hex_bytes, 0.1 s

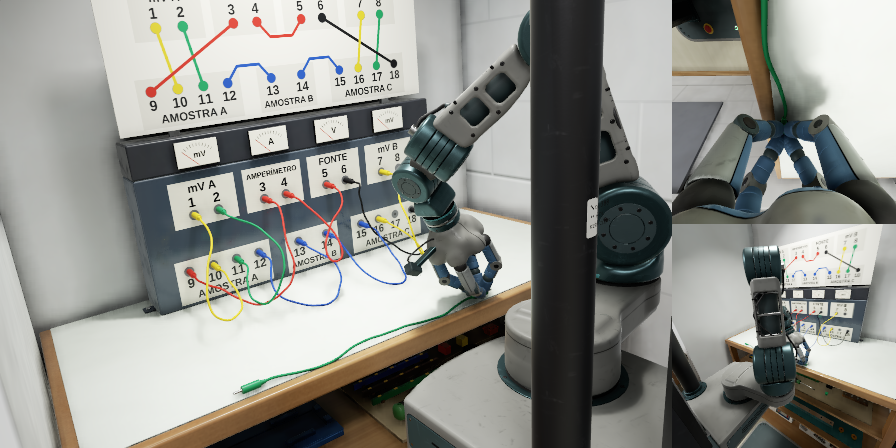R 219 418 934, 40 89 24, 17 -33 93, 3, tips 0 -13 156, 12 0 156, 0 9 155, -8 0 156. Base. Camera 441, -3 28 96, 99 10 0

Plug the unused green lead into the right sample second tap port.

7EF8137D2800800800FFF800800800800800800800800800800800800800800800
